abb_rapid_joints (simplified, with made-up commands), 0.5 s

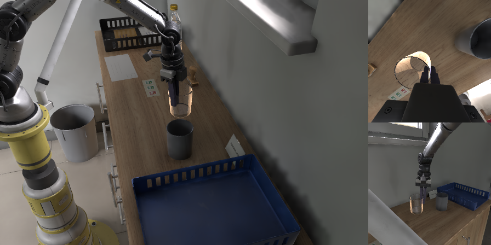R joints -37 25 23 80 3 49 35, 387 301 91, 1 6 -100, 0 -100 -6, 4. Camera 847 -450 715, -38 68 -63, 87 49 0
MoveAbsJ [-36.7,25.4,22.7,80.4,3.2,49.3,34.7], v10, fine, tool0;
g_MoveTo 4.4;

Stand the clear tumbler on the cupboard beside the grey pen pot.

MoveAbsJ [-30.0,20.8,27.1,87.8,3.8,42.6,27.3], v150, fine, tool0;
g_MoveTo 0.0;
